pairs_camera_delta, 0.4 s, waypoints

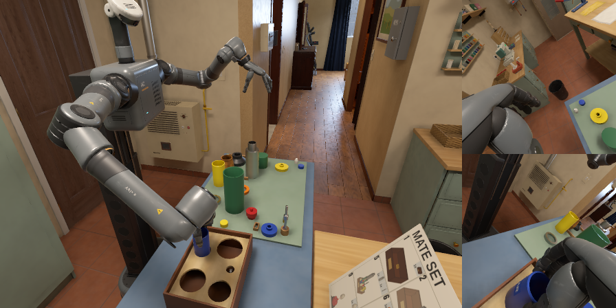R -90 236 736, 3 88 47, -7 -47 88, 40, tips 17 17 124, 26 74 125, 6 74 125, -14 43 56. L 126 -310 1212, 4 89 46, -99 -2 12, 96, tips 17 13 122, 29 -106 123, 6 -107 125, -18 -107 121. Base. Camera 663, -4 -89 -46

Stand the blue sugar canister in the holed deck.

R: position x=+2 y=+25 z=+12 rotation rx=+0.0 ry=+0.1 rz=+0.0 grip=-15 thumb thumb_x=+2 thumb_y=+19 thumb_z=-4 index index_x=-1 index_y=-10 index_z=-2 middle middle_x=+0 middle_y=-9 middle_z=-3 ring ring_x=+0 ring_y=+0 ring_z=+0 | L: position x=+0 y=+0 z=+0 | base forward=+0 left=+0 turn_left=+0.0
